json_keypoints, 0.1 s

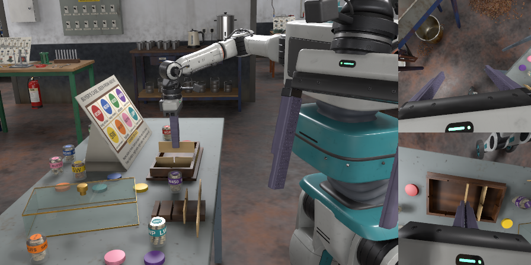R 363 -483 78, -2 1 -100, 36 93 0, 3. L 366 424 321, 26 15 -95, 50 -87 0, 128. Base. Camera 615 782 539, -24 -92 -31, -96 27 -3
{"right": {"points": [365.8, -484.2, 197.7, 359.1, -494.0, 77.7, 367.3, -472.4, 77.7]}, "left": {"points": [334.8, 405.8, 435.9, 402.4, 359.6, 321.2, 328.9, 488.1, 321.5]}, "base": [0.0, 0.0, 0.000]}

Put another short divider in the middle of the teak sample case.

{"right": {"points": [366.0, -483.5, 194.7, 359.8, -491.9, 74.7, 367.0, -473.2, 74.7]}}
